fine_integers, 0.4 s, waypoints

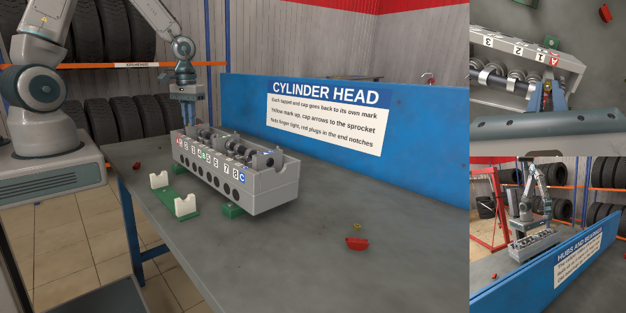R 452 -45 965, 1 0 -100, -37 93 0, 13. Base. Camera 78 -841 1156, 54 77 -34, 82 -57 -1
45169,-4483,96469,-5953,30711,-24,1318,0,0,0

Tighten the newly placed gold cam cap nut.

45077,-4421,96197,-5335,30880,18,2315,-7,-1,-2
